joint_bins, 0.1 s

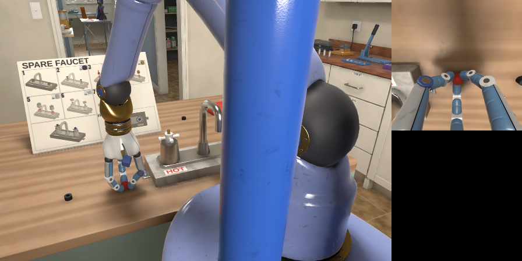R joints -26 41 3 111 -4 28 -29, 443 210 855, 1 0 -100, 48 88 1, 13, tips 0 -13 146, 13 8 147, -14 8 147. Torso joints 580. Base. Camera -218 254 1290, 86 -31 -41, -34 -94 -1

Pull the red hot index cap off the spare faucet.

128 128 128 128 128 128 127 1 128 125 129 132 130 130 125 129 130 128 128 128 128
